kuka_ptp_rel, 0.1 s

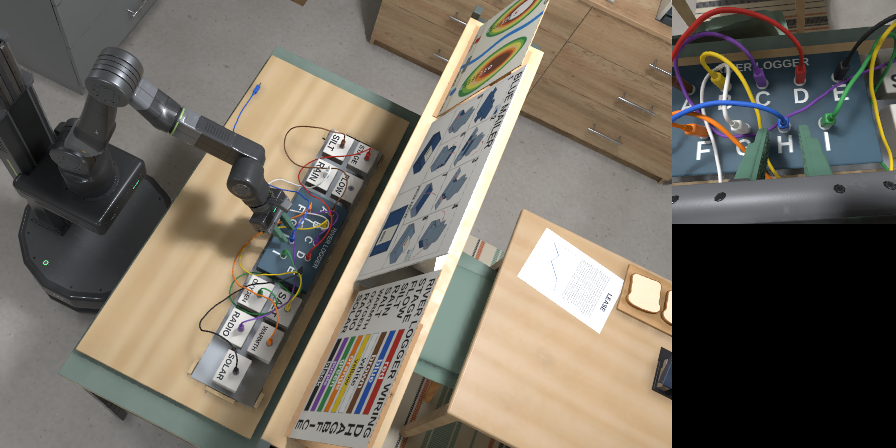R joints -9 29 80 -9 37 16, 686 15 86, 57 0 -82, -1 -100 0, 30. Torso joints 305. Base. Camera 859 -644 1667, -4 43 -90, 90 41 16

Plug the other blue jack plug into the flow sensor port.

PTP_REL {A1 -1.17, A2 -2.46, A3 0.10, A4 -1.07, A5 3.47, A6 2.31}
